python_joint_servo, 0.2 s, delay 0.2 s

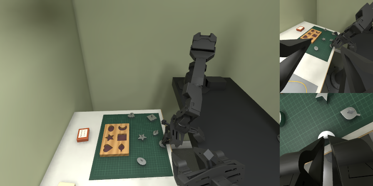R joints 71 40 82 151 -58 98, 304 -23 24, 41 -9 -91, -20 -98 1, 9. L joints 31 -20 148 107 37 48, 293 195 226, 34 -87 -35, -94 -33 -10, 66. Camera 406 459 574, 1 -85 -53, -100 -1 0
right.servo_j([1.237, 0.699, 1.435, 2.631, -1.017, 1.706])
right.gripper.move(0.009)
left.servo_j([0.538, -0.352, 2.579, 1.867, 0.644, 0.830])
left.gripper.move(0.066)

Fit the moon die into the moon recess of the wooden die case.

right.servo_j([1.241, 0.642, 1.500, 2.578, -0.968, 1.708])
right.gripper.move(0.005)
left.servo_j([0.538, -0.352, 2.580, 1.874, 0.644, 0.822])
